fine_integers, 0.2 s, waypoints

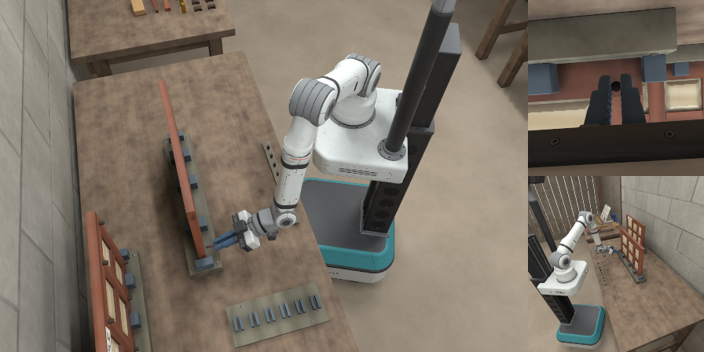R 417 520 71, 82 38 -42, -42 91 -1, 9. Base. Camera 177 1111 1334, 9 -56 -82, -99 -16 0
41737,52048,7103,-4349,19689,2702,895,0,0,0

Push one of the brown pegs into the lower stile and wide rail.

42197,52233,7047,-4350,19694,2701,0,1,3,0
